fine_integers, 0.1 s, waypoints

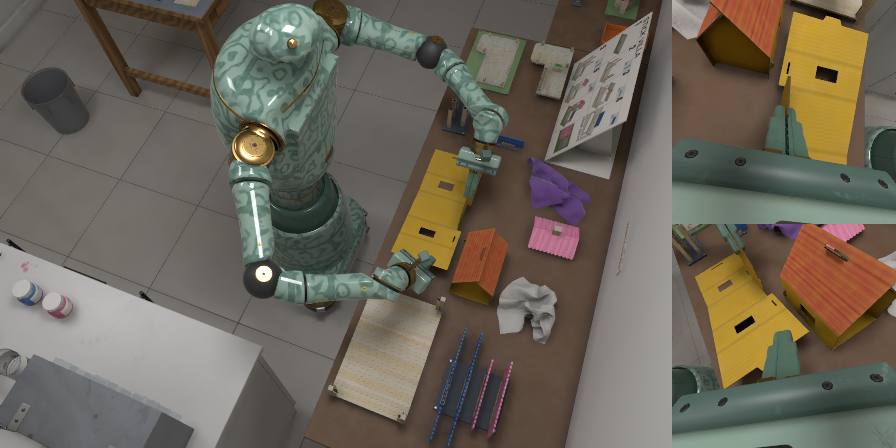R 552 -246 116, 32 73 -61, 91 -41 -2, 0. L 587 -6 107, 0 -68 -74, -100 0 0, 1. Base. Camera 677 -882 1510, -25 41 -88, 92 38 -9
55235,-24612,11622,-20573,-13191,-10050,0,58695,-622,10685,17903,-17860,6957,101,0,0,0

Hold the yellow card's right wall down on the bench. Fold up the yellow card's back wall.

55513,-25796,12622,-20094,-13249,-10220,0,58768,4393,10685,14730,-14730,10193,29,1,-93,-6
